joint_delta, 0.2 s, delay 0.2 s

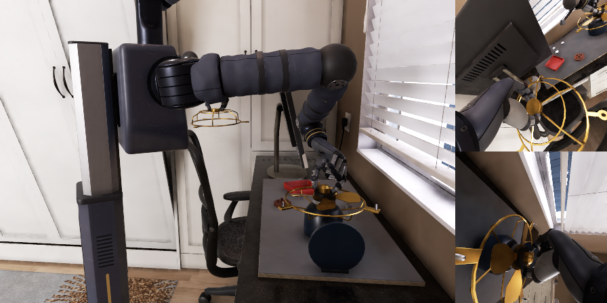R joints 99 31 -124 99 83 -111 115, 468 -288 156, -57 -31 -76, 47 -88 0, 23, tips 15 21 124, 15 74 125, 6 44 73, -10 41 65, -21 39 59. L joints 90 98 -70 135 98 -66 9, 404 322 325, 0 0 -100, -87 49 1, 33, tips 15 -23 125, 23 -71 126, 7 -72 125, -10 -43 56, -22 -42 51. Torso joints 708. Base. Camera -117 -932 454, 41 89 -23, 91 -42 -2

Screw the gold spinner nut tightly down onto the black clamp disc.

R523507472609386535430499t500500500i500499500m500500500r500500500l500500501 L500500501500500499501485t502482496i501509498m498509497r500500500l500500500
